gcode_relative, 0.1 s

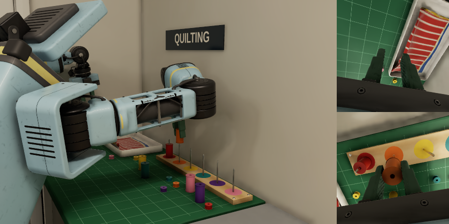R 622 -284 125, 11 -9 -99, -60 -80 0, 28. L 672 149 196, 15 -9 -98, 83 -54 17, 28. Base. Camera -527 -767 418, 90 41 -17, 42 -91 0

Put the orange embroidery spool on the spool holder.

T1 G91 G1 X-0.4 Y0.1 Z-2.1 A0.0 B0.0 C0.0 S25.1
